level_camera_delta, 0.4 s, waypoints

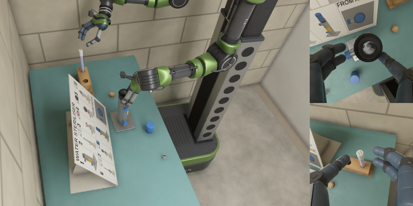R -222 910 1081, -59 63 -50, -64 0 77, 40, tips 0 -29 145, 12 28 146, -12 28 146. L -6 963 800, -38 92 7, 18 0 98, 57, tips 0 39 146, 12 -35 146, -12 -35 146. Camera 1174, 9 78 62, 99 -12 0

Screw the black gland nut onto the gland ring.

R500500500500500500499t500500500i500500500m500500500 L496497513500456500503t500499500i500497500m500497500
